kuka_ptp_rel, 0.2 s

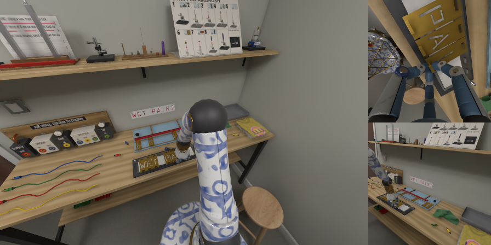R joints 7 25 2 125 -4 16 53, 488 -35 885, 24 -2 -97, 57 -81 16, 6, tips 0 -9 145, 11 6 147, -10 5 145. Torso joints 540. Base. Camera 21 121 1577, 73 -27 -62, -35 -94 0

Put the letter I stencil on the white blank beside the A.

PTP_REL {A1 -0.13, A2 0.39, A3 -0.10, A4 -0.03, A5 -0.03, A6 -0.34, A7 0.07}
GRIP(0.0)
SET_thumb({thumb_x 0.0, thumb_y -3.3, thumb_z 1.8})
SET_index({index_x 8.5, index_y 4.5, index_z 4.8})
SET_middle({middle_x -5.3, middle_y -0.3, middle_z 2.2})
